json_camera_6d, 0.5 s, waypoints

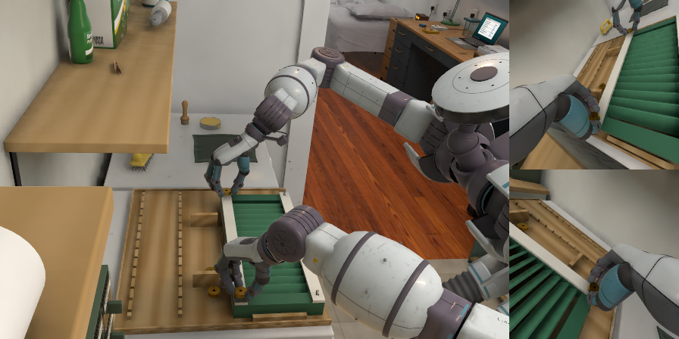R -79 55 1439, -11 89 45, -95 3 -30, 20, tips 21 37 153, 34 77 154, 9 77 154. L -25 256 1080, -10 87 48, 77 38 -51, 18, tips 22 -41 152, 33 -80 153, 9 -80 154. Base. Camera 825, 7 -87 -48
{"right": {"position": [-0.079, 0.055, 1.439], "rotation": [0.278, 0.464, -0.841, -0.954, 0.030, -0.299], "gripper": 0.020, "thumb": [0.021, 0.037, 0.153], "index": [0.034, 0.077, 0.154], "middle": [0.009, 0.077, 0.154]}, "left": {"position": [-0.025, 0.256, 1.080], "rotation": [0.623, -0.320, 0.713, 0.775, 0.375, -0.509], "gripper": 0.018, "thumb": [0.022, -0.041, 0.152], "index": [0.033, -0.080, 0.153], "middle": [0.009, -0.080, 0.154]}, "base": [0.000, 0.000, 0.000]}

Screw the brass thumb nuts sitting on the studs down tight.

{"right": {"position": [-0.078, 0.056, 1.437], "rotation": [-0.445, 0.397, -0.803, -0.888, -0.315, 0.336], "gripper": 0.004, "thumb": [0.024, 0.044, 0.151], "index": [0.033, 0.074, 0.154], "middle": [0.008, 0.072, 0.153]}, "left": {"position": [-0.024, 0.256, 1.081], "rotation": [0.981, -0.028, 0.191, 0.178, 0.509, -0.842], "gripper": 0.003, "thumb": [0.024, -0.055, 0.147], "index": [0.032, -0.075, 0.152], "middle": [0.009, -0.074, 0.151]}, "base": [0.000, 0.000, 0.000]}
